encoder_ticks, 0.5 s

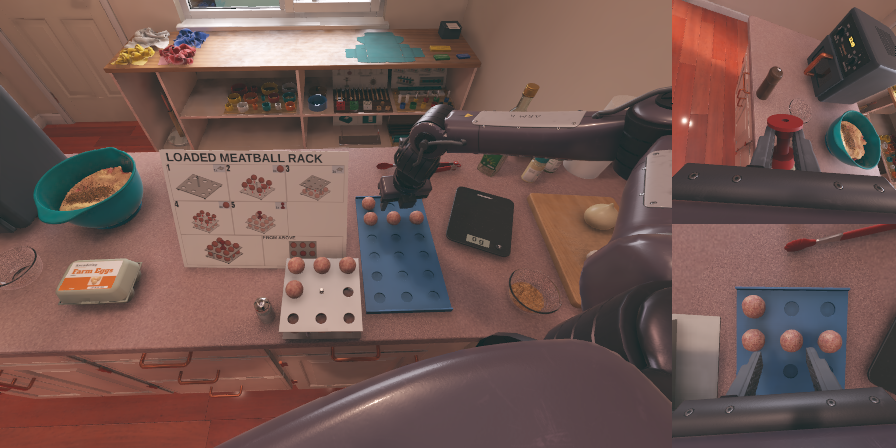R joints 92 63 -114 95 -56 -13 -45, 529 -375 103, 28 -9 -96, -27 -96 1, 52. L joints 118 97 -103 121 -77 -35 -8, 481 505 347, 61 42 -67, 77 -51 38, 21. Torso joints 904. Base. Head -23 53. Camera 123 -29 693, 55 -24 -80, -40 -92 0
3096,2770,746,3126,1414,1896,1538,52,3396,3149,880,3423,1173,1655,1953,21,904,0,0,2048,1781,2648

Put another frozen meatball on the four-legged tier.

3065,2753,743,3067,1445,1899,1546,52,3396,3149,880,3424,1172,1655,1954,9,904,0,0,2048,1781,2647
